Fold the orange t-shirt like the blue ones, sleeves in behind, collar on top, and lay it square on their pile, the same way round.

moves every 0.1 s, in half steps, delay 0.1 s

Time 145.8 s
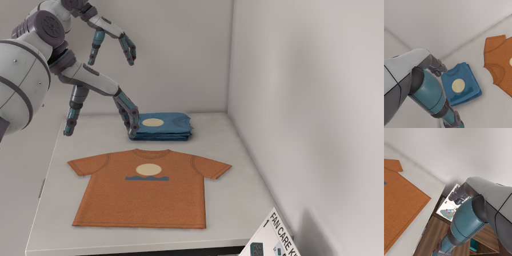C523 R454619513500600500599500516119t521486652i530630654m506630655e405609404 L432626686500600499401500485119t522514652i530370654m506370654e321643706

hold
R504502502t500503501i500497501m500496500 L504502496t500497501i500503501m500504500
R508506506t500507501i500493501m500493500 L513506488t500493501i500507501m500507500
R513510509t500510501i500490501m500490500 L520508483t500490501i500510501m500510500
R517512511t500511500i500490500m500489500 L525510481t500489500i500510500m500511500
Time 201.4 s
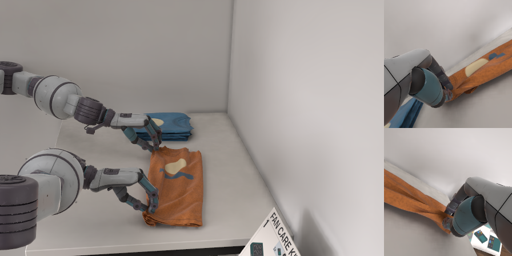C523 R477690542555584500584445499001t522551651i527572655m506571654e427625431 L473690638555584501416555498000t519448651i528431654m506432653e327651704

R491508500498498499500e502486510 L491508500
R491508500e502486505 L491508500
R493506501e502488505 L491506500
R493508501e503492508 L491508500
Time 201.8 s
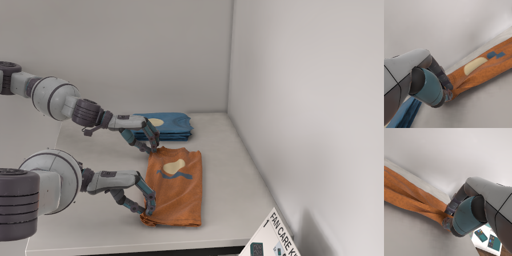C523 R475692542555584500584445500001t522551651i527573655m506571654e427622433 L471691637555584501416555498000t519448651i528431654m506432653e325651705

R495504502e502492505 L493504501
Re502494505
R498500499 L497502501
hold
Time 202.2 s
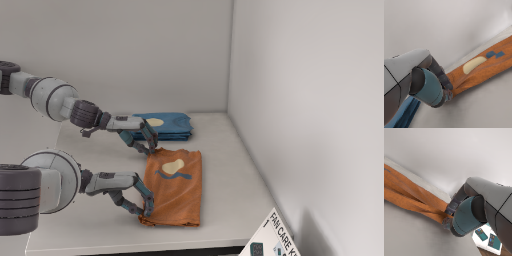C523 R474693542555584500584445500001t522551651i527573655m506571654e427620434 L470692637555584501416555498000t519448651i528431654m506432653e324651705

hold
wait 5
R498500499 L497500501
L495500502
R496500500 L491500500
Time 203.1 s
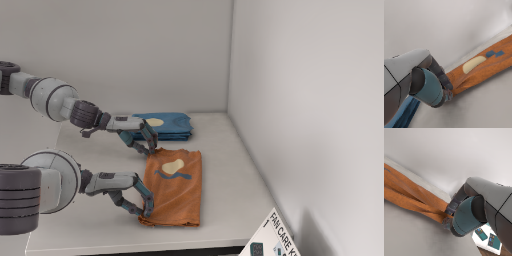C523 R474693542555584500584445500001t522551651i527573655m506571654e427620434 L469693637555584501416555498000t519448651i528431654m506432653e324651705

R494500499 L488500501
R493500501 L488500501
R496500500 L488500501
R496500500 L490502502
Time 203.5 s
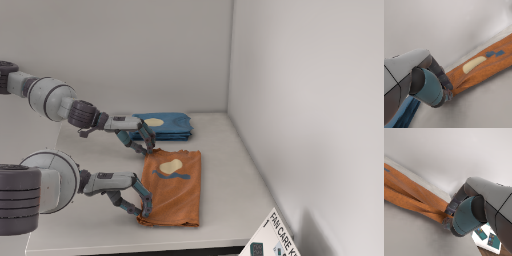C523 R473693542555584500584445500001t522551651i527573655m506571654e427620434 L467692638555584501416555498000t519448651i528431654m506432653e322651705

L492502503
hold
hold
hold
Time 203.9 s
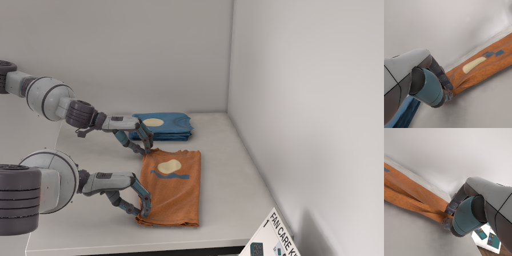C523 R472693542555584500584445500001t522551651i527573655m506571654e427620434 L466693638555584501416555498000t519448651i528431654m506432653e321651706

hold
hold
R498500499
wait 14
R500500500502500501500 L500500500499500502500
R500498500501500503500t502520492i502481493m500493497 Lt505478491i501518493m500507497
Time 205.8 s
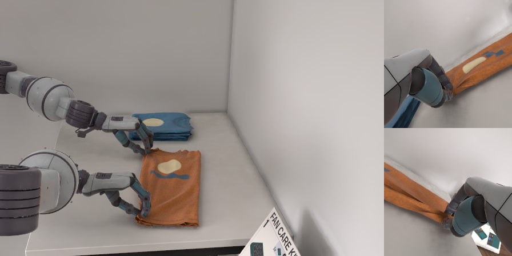C523 R472693542555584500584445500001t522551651i527572655m506571654e427620434 L466693638555584501416555498000t519448651i528431654m506432653e321651706

R500498500t500506498i502491497m500498499 L498498499501500503500t503493497i502507497m500500499
R499498502499500502500t499495501i502499499m500501500 L497498501501500503500t502504501i502500500m500498501
R497498501500500504500t498488502i500505500m500506501 L497496501500500504500t501510502i501494500m500494501
R498496499500500504500t498491502i500503500m500502501 L498496499500500504500t501508502i500496500m499496501
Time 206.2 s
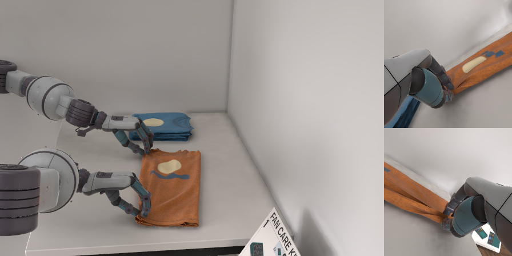C523 R472693542553585500585447500004t523547652i530572654m506572654e427620434 L465693638553585501415553498000t521450652i530431654m506430654e321650706

R498496499500500504500t499491501i500505500m500504500 L498496499500500504500t501509501i500494500m499495500
R496496500500500504500t500498500i500501500m500501500 L496496498500500504500t500502500i500499500m500499500
R497494501501500507500t500496500i500505500m500505500 L497494501499500506500t500504500i500496500m500496500
R496494500500500509500t500499500i500502500m500502500 L497494501500500509500t500501500i500499500m500499500
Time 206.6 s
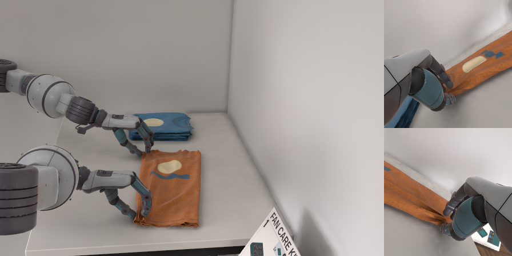C523 R471692542550587500587450500018t521538653i530577654m506577654e427619433 L465692638550587501413550498012t521459653i530426654m506426654e321649706

R496494500500500509500t500496500i500504500m500504500 L496494500500500509500t500504500i500495500m500495500
R494494499499500511500t500499500i500501500m500501500 L494494499501500512500t500501500i500499500m500499500
R496492500501500512500t500496500i500504500m500504500 L493492501501500512500t500504500i500496500m500496500
R495488502502500514500t500499500i500501500m500502500 L495488502500500513500t500502500i500499500m500499500
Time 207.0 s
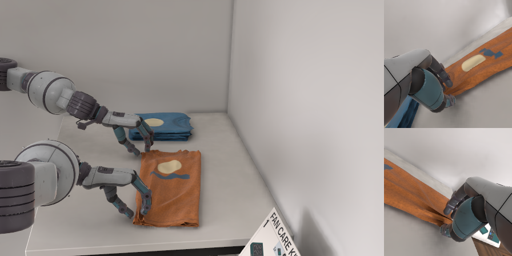C523 R470691542544590500590456500024t521536653i530580654m506580655e426617432 L463691638543590501410543498019t521461653i530422654m506422654e322648706

R493486501501500516500t500495500i500505500m500505500 L493486501499500515500t500505500i500495500m500495500
R494480499499500515500t500499500i500501500m500501500 L494480499499500515500t500501500i500499500m500499500
R496476498499500515500t500496500i500504500m500504500 L496476500501500516500t500504500i500496500m500496500
R498472499500500518500t500499500i500501500m500501500e489470490 L498470499500500518500t500502500i500499500m500499500e521482497
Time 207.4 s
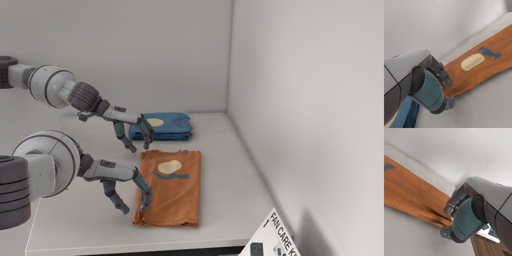C523 R468688542534594500594466500031t521532653i530584654m506584655e424615430 L462688638534594501406534498026t521465653i530419654m506419654e324646706

R502466501501500521500t500495500i500505500m500504500 L503466499500500522500t500505500i500495500m500495500e531476496
R506462501502500523500t501499500i500501500m500501500 L507462499499500524500t500501500i500499500m500499500
R512462499502500523500t501496500i500504500m500504500 L513462500500500522500t500504500i500496500m500496500
R513466500501500521500t500494500i500506500m500506500 L514466498501500521500t501506500i500494500m500494500
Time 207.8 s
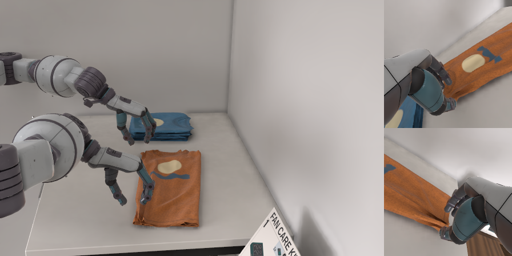C523 R468681542520598500598480500037t521529653i530587654m506587655e422609428 L462681638520598500402520498033t521469653i530416654m506415654e330642705

R511478501t500490500i500509500m500509500 L509480500t501510500i500490500m500490500
R504490500500500504500t500489500i500511500m500511500 L504492500500500504500t500511500i500489500m500489500
Rt500491500i500508500m500509500 Lt500511500i500489500m500489500
Ri500505500m500505500 Lt500508500
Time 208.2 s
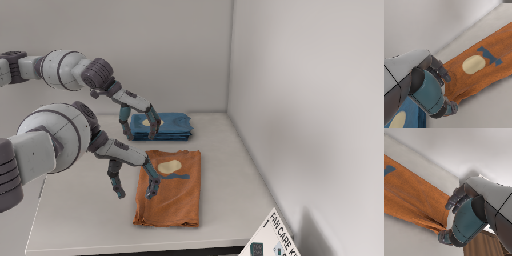C523 R469677542512599500599488500059t521519653i530598654m506598655e421606428 L463677638512599500401512498055t521479653i530404654m505404654e335640703

hold
hold
hold
R499502502
R498502504502500501500
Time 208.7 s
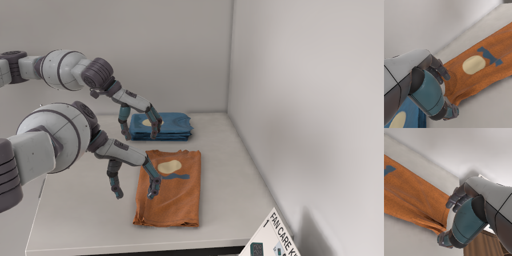C523 R469677542512599500599488500065t521515653i530601654m506601655e421606428 L463677638512599500401512498066t521485653i530399654m505399654e336640703

R497504505504500504500
R495508506505502507500e500498500
R494510508506504510500e501496503
R492510512510504512500e501500503
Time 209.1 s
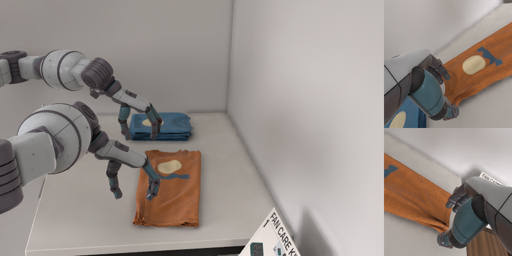C523 R468678543509600503600491499065t521515653i530601654m506601655e421607428 L463677638512599500401512498066t521485653i530399654m505399654e335640703

R488514514511504514500e501504498
R487514516514506516500e502506501 L500500500
R486514520515506519500e502506501
R484512523517508520500e502504501
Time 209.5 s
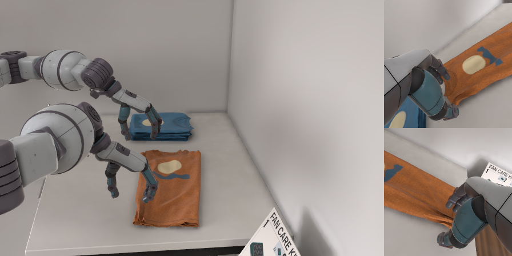C523 R465681546498599511600502495065t521515653i530601654m506601655e422607428 L463677638512599500401512498066t521485653i530399654m505399654e335640703

R479512528520510523500e504510502
R478510529523512525500e501506498
R478510531524512528500e502506501
R478508536526514529500e504512502
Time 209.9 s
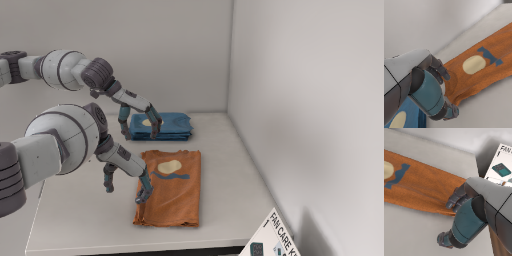C523 R460683553483595526597520489065t521515653i530601654m506601655e422608428 L463677638512599500401512498066t521485653i530399654m505399654e335640703

R478502540527516531500e504510502
R477498542528518534500e504510502
R478490545531520536500e503508504
R480484548532522539500e504510502
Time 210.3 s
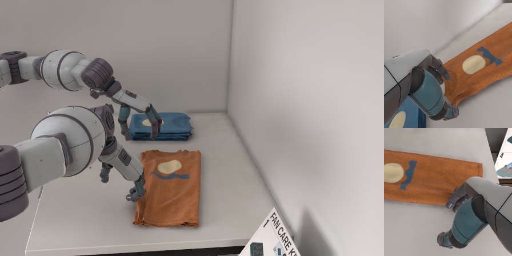C523 R455683562466582545588545484065t521515653i530601654m506601655e423610429 L463677638512599500401512498066t521485653i530399654m505399654e336640703

R481480551531524540500e505514503
R485472553533526541500e504512504 Le500500500
R486468554534526544500e504512504
R494458553534528544500e504512504
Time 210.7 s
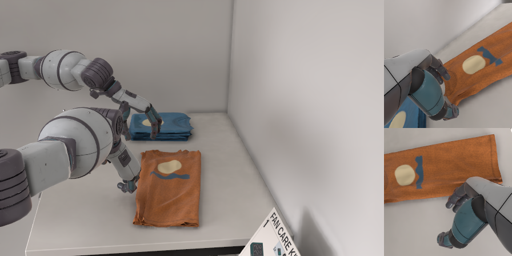C523 R450677574456558569568572483065t521515653i530601654m506601655e424612430 L463677638512599500401512498066t521485653i530399654m505399654e335640703

R495452554532530548500e505510507 Le501498498
R500448554531532549500e507510508
R504444554530532551500e509506509
R510440552530532551500e508508511
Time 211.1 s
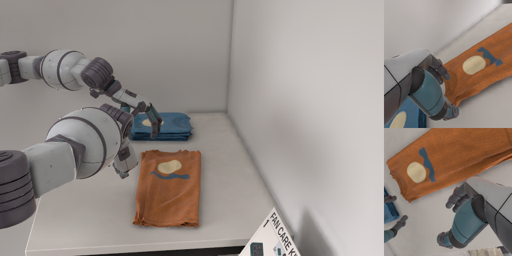C523 R450666586459525587536593490065t521515653i530601654m506601655e425614432 L463677638513599500401513498066t521485653i530399654m505399654e335640703

R515434550531532554500e507506513
R521432547530532556500e507506513 Le500494500
R528432543529532557500e507504513
R537438539526534560500e510512516
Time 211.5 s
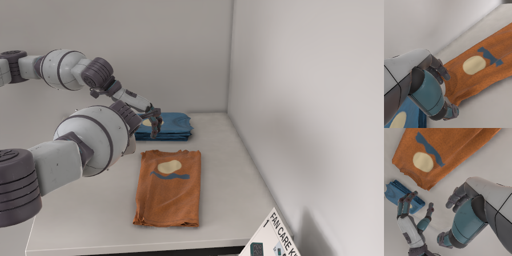C523 R454651596477493597497600506065t521515653i530601654m506601655e427615435 L463677638512599500401512498066t521485653i530399654m505399654e335640703

R546434537526534560500e507506513
R554440531525534562500e508508515 Le500500500
R558442527526534564500e508508515
R563450521525536566500e507510513
